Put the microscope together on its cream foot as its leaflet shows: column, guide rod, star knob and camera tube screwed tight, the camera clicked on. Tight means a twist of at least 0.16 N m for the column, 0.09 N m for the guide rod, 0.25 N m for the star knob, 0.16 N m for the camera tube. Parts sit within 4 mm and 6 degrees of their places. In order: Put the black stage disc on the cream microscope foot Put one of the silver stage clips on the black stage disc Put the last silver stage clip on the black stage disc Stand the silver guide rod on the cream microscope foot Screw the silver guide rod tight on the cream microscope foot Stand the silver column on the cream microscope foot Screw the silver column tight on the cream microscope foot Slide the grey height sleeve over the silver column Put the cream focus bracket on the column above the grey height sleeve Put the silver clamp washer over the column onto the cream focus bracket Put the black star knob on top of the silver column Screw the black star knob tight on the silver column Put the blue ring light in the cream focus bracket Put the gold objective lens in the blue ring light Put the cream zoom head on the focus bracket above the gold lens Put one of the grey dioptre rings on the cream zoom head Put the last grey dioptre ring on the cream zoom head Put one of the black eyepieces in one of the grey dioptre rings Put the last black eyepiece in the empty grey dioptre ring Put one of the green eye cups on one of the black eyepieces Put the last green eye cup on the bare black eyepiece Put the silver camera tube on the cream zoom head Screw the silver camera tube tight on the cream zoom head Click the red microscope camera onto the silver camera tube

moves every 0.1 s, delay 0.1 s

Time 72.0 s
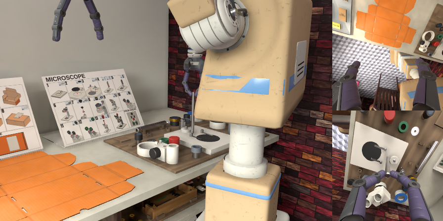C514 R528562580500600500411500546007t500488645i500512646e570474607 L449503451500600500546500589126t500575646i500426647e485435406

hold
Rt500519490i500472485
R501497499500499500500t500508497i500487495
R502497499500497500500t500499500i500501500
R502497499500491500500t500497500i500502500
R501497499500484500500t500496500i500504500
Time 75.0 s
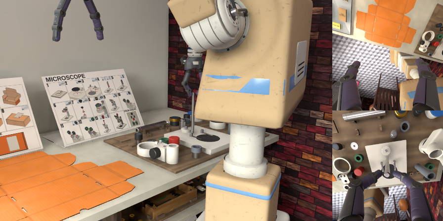C514 R528562580500600500577500564023t500480646i500520647e569470605 L449503451500600500546500589126t500575646i500426647e484435406

R501499499500444501500
R501499499500445500500
R501498499500445500500
R500498499500444500500e498497498
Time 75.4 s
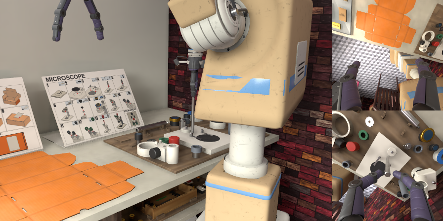C514 R528562580500600500509500600023t500480646i500520647e570470605 L449503451500600500546500589126t500575646i500426647e484435406

R501499499500450500500
R501499499501458500500
R501499499500472500500
R501498499500488500500
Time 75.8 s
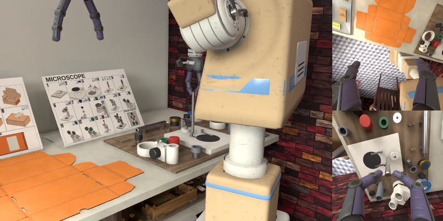C514 R528562580500600500446500584023t500480646i500520647e570469605 L449503451500600500546500589126t500575646i500426647e485435406

hold
hold
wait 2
R500500499
hold
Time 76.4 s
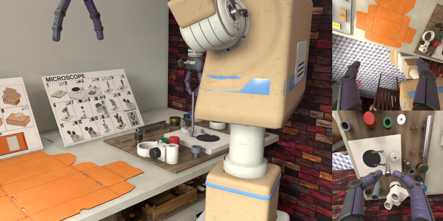C514 R528562580500600500442500581023t500480646i500520647e570469605 L449503451500600500546500589126t500575646i500426647e485435406

R501500499
hold
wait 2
R500499499500502500500t500504500i500495500
R500499499500504500500
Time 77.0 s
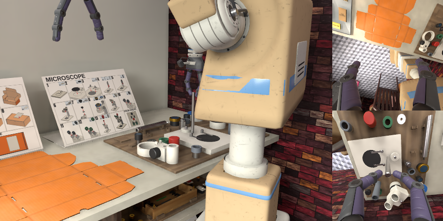C514 R528562580500600500442500581023t500480646i500520647e570469605 L449503451500600500546500589126t500575646i500426647e485435406

R501499499500509500500t500504500i500495500
R501498499500514500500t500504500i500495500
R501498499500524500500t500504500i500495500
R501498499500534500500t500504500i500499499e498499499
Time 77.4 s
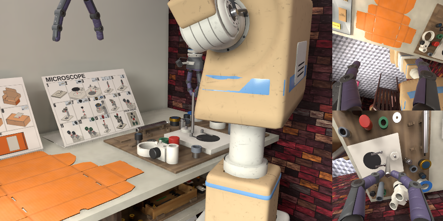C514 R528562580500600500455500590012t500486646i500514647e569470605 L449503451500600500546500589126t500575646i500426647e485435406

R501499499500544500500t500504499i500492497
R501499499500551500500t500512494i500479490
R500499500500554500500t500520489i500469483
R500498500501556500500t500522488i500467481e498500500
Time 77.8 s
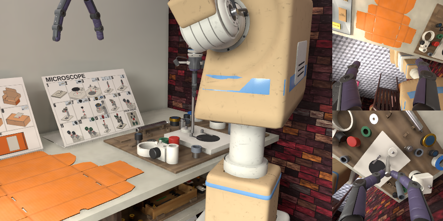C514 R528562580500600499518501598008t500488646i500512646e570470605 L449503451500600500546500589126t500575646i500426647e484435406

R500498499501556500500
R500498500501556501500
R500498500500556501500e500501500
R500498500500556500500
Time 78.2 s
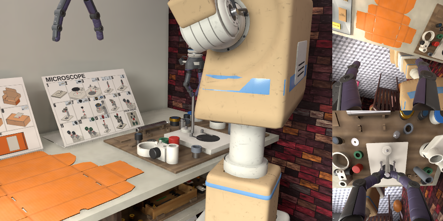C514 R528562580500600500582500557007t500488645i500511646e569471606 L449503451500600500546500589126t500575646i500426647e484435406

R501498500500557500500
R501498501500556500500
R501498501500557500500e500500500
R502498501500555500500
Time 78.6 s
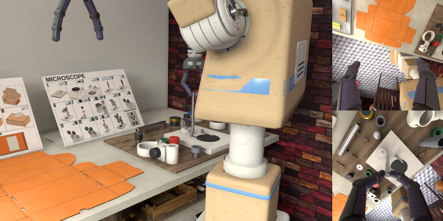C514 R528562579500600499598500482007t500488645i500511646e570472606 L449503451500600500546500589126t500575646i500426647e484435406

R502498501501557500500
R502498501501556500500
R502498500500556500500e499500500
R503498500500556500500
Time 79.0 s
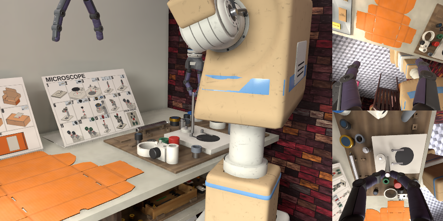C514 R527563580499600500557501418007t500488645i500511646e569472606 L449503450500600500546500589126t500575646i500426647e484435406

R503498500500556500500
R503498500500556499500
R503498500499556500500e501499500
R503498499499557500500
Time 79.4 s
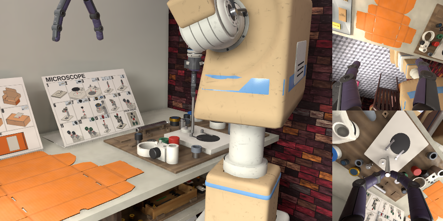C514 R527563580500600500481500402007t500488645i500511646e569473607 L449503451500600500546500589126t500575646i500426647e484435406

R503497499500556500500
R503498498500555499500
R503498498500555500500
R503497498499556500500e501499500
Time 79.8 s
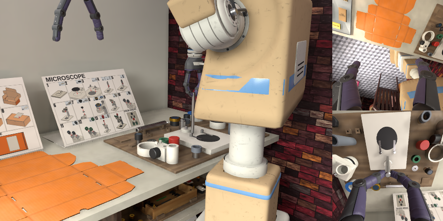C514 R527563580500600500417500444007t500488645i500511646e569473607 L449503451500600500546500589126t500575646i500426647e485435406

R502497498499556500500
R502497497499555500500
R502497497500549500500
R501497497500541500500
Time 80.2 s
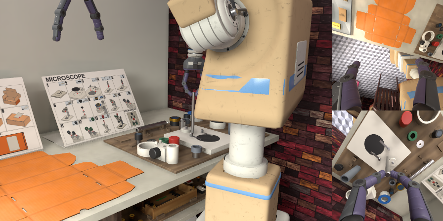C514 R528563580499600500402499518007t500488645i500512646e570474607 L449503451500600500546500589126t500575646i500426647e485435406

R501497498500525500500
hold
hold
Rt500517492i500476488
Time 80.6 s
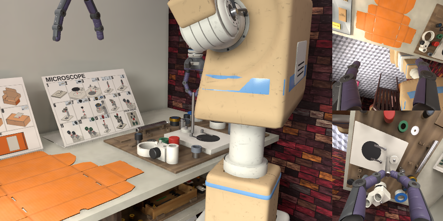C514 R528563580499600500411499546007t500488645i500512646e570475607 L449503451500600500546500589126t500575646i500426647e485435406

Rt500513494i500481491
R501497498500498500500t500504498i500493497
R501498498500495500500t500499500i500501500
R500498498500489500500t500497500i500502500
R500498498500483500500t500495500i500504500
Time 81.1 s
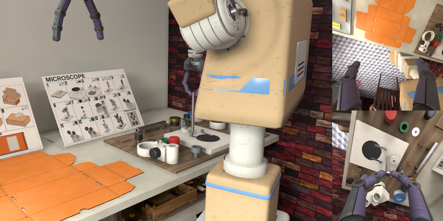C514 R528562580499600500409499542011t500486646i500514647e570475607 L449503451500600500546500589126t500575646i500426647e484435406

R501498498500473499500t500494500i500506499e497496498
R501499499500464499500
R501499499500454500500i500503500
R501498499500447500500
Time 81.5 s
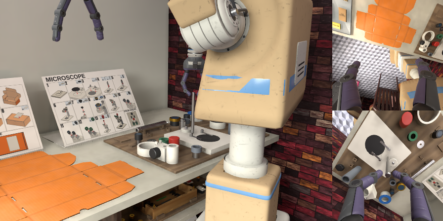C514 R528562580500600500400500501023t500480646i500519646e570474607 L449503451500600500546500589126t500575646i500426647e484435406

R501498499501443500500e498497499
R500499499501443500500
R500499499500442500500
R501499499500443500500e500497499
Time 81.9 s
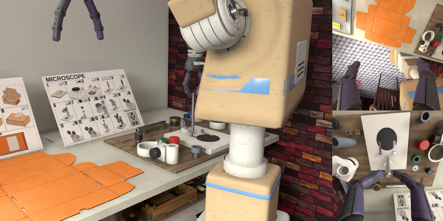C514 R528562580500600500429500430024t500480646i500520646e569473607 L449503451500600500546500589126t500575646i500426647e484435406

R501498500500442500500
R501498499500441500500
R501498499500443500500
R501499499501443500500e498497499
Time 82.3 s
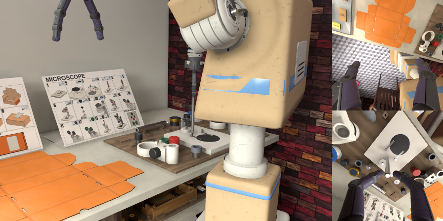C514 R528562580500600500503500400024t500480646i500520646e570473606 L449503451500600500546500589126t500575646i500426647e484435406

R501499499501443500500
R501499499500443500500
R501499499500443500500e499498499
R501498499500444500500
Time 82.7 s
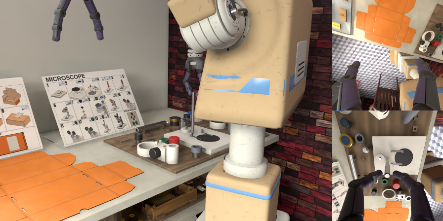C514 R528562580500600500574500433024t500480646i500520646e570472606 L449503451500600500546500589126t500575646i500426647e484435406

R500498499500443500500
R501499499500443500500
R501499499500443500500e498497498
R501499499500442501500
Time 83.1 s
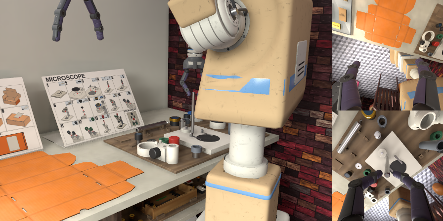C514 R528562580500600500600500507024t500480646i500520646e569472606 L449503451500600500546500589126t500575646i500426647e484435406

R501498499501442501500
R501498499501442500500
R501498499500443500500e498497498
R500499499500443500500
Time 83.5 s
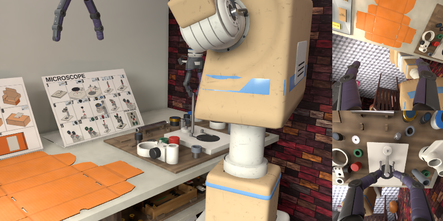C514 R528562580500600500563500577024t500480646i500520646e569471606 L449503451500600500546500589126t500575646i500426647e484435406

R500499499500443500500
R501499499500444500500
R501498499500448500500e499496498
R501499500500458500500
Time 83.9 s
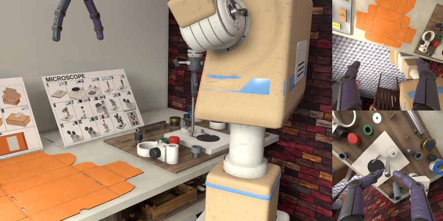C514 R528562580500600500490500599024t500480646i500520646e569470605 L449503451500600500546500589126t500575646i500426647e484435406

R501498499500474500500
R501499499
hold
hold
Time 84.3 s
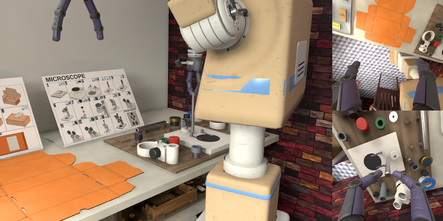C514 R528562580500600500460500592024t500480646i500520646e570469605 L449503451500600500546500589126t500575646i500426647e484435406

R501498499500502500500t500504500i500495500
R501498499500505500500
R501498499500509500500t500504500i500495500
R501499499500514500500t500504500i500495500
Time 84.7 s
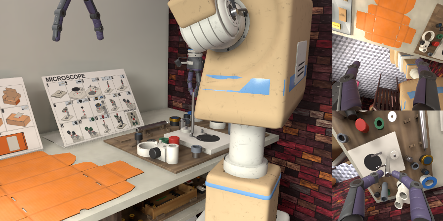C514 R528562580500600500464500593016t500483646i500516646e570469605 L449503451500600500546500589126t500575646i500426647e484435406

R500499499500522500500t500504500i500495500
R500499499501531500500t500504500i500495500
R501499499501540500500t500504498i500493497
R501499499500546500500t500512494i500481490e499500500
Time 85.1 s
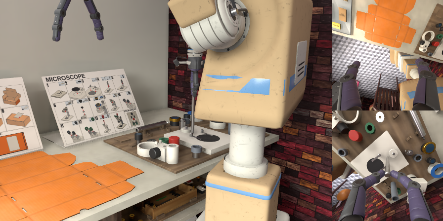C514 R528562580500600500499500600011t500486646i500513647e569470605 L449503451500600500546500589126t500575646i500426647e484435406

R501499499500548501500t500520489i500470482
R501498499500550501500t500522488i500469481
R501498499500550500500t500522489i500469482
R501498499500550500500
